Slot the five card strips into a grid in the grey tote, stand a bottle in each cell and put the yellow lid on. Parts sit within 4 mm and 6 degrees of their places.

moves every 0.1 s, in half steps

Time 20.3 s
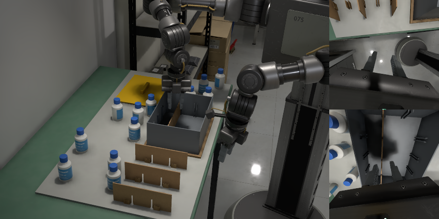C531 R516716610500600497600500505040e494624663 L554714529486599510556500583040e623627524

R514482492498458499500e499488497
R515484490497458498500e501484494
R516486489497460498500e499488497
R517488487497460498500
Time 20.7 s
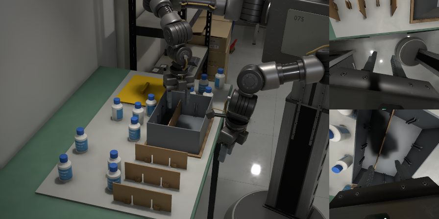C531 R518713608502600495594500533060e494622662 L554714529486599510556500583040e623627524

R517490487498458499500
R517490487498458499500
R517492487498458499500
R517494487497460498500
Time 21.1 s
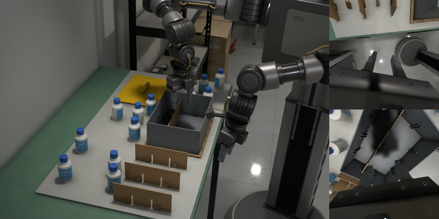C531 R522711605504600495581500559060e494621660 L554714529486599510556500583040e623627524

R517494487497460498500
R517496487497460498500
R520496486498458499500
R522496487499458497500
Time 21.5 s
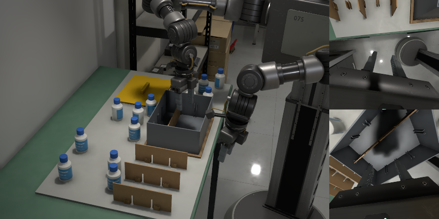C531 R525710603507600494561500579060e494621657 L554714529486599509556500583040e623627524

R522496487499460497500e501490475
R520498489498460496500
R520498489498460496500
R522500490499458497500
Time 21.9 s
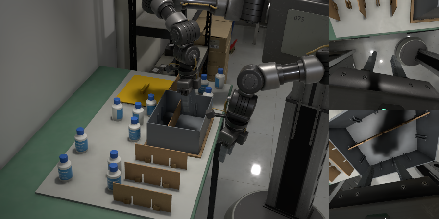C531 R529710601510599496540500592060e494620652 L554714529486599510555500583040e623627524

R522500490499458497500
R524500491499458497500
R524500491499460497500
R524500491499460497500
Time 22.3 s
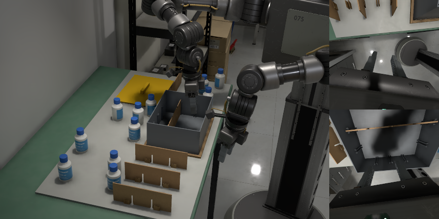C531 R534710598513599499509500600060e494620647 L554714529486599510556500583040e623627524

R522500490500460496500e506494466
R520500489500458496500e507492465
R519500488499458497500
R520500489499460497500
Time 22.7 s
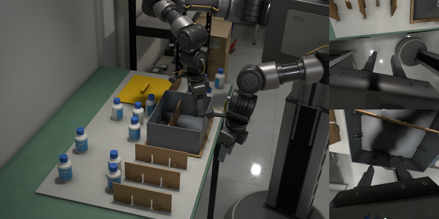C531 R537710597515599502483500599060e495619640 L554714529486599509556500583040e623627524

R519502491502460497500
R519502491502460497500
R519502491501460498500
R519502491501458498500
